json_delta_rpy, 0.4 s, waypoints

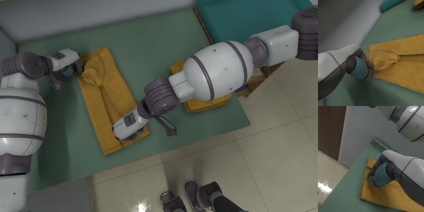R 388 171 29, -1 3 -100, 4 100 3, 0, tips 19 47 153, 27 63 155, 6 59 154. L 728 299 32, 10 0 -99, -71 70 -7, 0, tips 17 -51 153, 26 -63 155, 6 -61 154. Base. Camera 206 143 721, 35 -15 -93, -36 -93 2

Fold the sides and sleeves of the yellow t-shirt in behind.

{"right": {"position": {"x": 0.2, "y": 2.8, "z": 0.0}, "thumb": {"thumb_x": 5.0, "thumb_y": 25.0, "thumb_z": -10.0}, "index": {"index_x": 1.0, "index_y": -18.0, "index_z": -8.0}, "middle": {"middle_x": 0.0, "middle_y": -5.0, "middle_z": -4.0}}, "left": {"position": {"x": -0.2, "y": 0.3, "z": 0.0}, "rotation": {"roll": 0.0, "pitch": 0.2, "yaw": 0.0}, "thumb": {"thumb_x": 7.0, "thumb_y": -26.0, "thumb_z": -10.0}, "index": {"index_x": 2.4, "index_y": 19.1, "index_z": -8.1}, "middle": {"middle_x": -0.1, "middle_y": 7.8, "middle_z": -4.7}}}
